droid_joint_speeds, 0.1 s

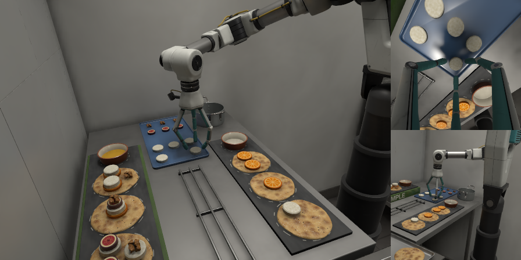R joints 50 57 -62 91 -111 84 24, 498 -306 40, 0 0 -100, -99 -11 0, 54, tips 0 -34 199, 29 17 200, -29 17 200. Torso joints 530. Base. Camera 757 447 499, -30 -84 -45, -93 37 -7

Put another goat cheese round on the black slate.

[-0.08, -0.05, -0.03, -0.10, -0.06, -0.12, -0.04, 0.69, 0.000, 0.000, 0.000, 0.000, 0.000, 0.000, 0.000, 0.000, 0.000, 0.000, 0.000, 0.000, 0.00]
